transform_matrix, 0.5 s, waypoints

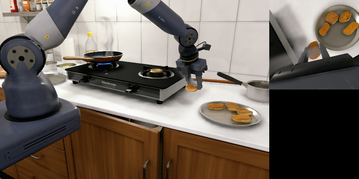R 575 -319 975, 39 -8 -92, -22 -97 -1, 38. Base. Camera -238 -602 1242, 76 56 -33, 58 -81 -1
matrix: 0.895 -0.223 0.386 0.575 -0.208 -0.975 -0.082 -0.319 0.395 -0.006 -0.919 0.975; gripper: 0.038
base: 0.000 0.000 0.000

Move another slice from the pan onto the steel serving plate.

matrix: 0.840 -0.402 0.364 0.548 -0.370 -0.916 -0.156 -0.437 0.396 -0.004 -0.918 0.934
